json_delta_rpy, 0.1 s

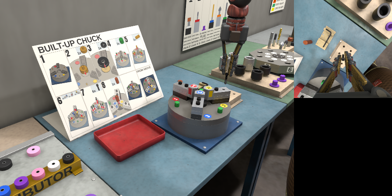R 542 5 132, 1 0 -100, -66 -75 0, 11. Camera -93 780 507, 75 -47 -47, -53 -85 1

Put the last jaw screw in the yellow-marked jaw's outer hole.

{"arm": {"position": {"x": -12.7, "y": 16.0, "z": 13.3}, "rotation": {"roll": -0.4, "pitch": 0.3, "yaw": 4.7}, "grip": 0.00}}
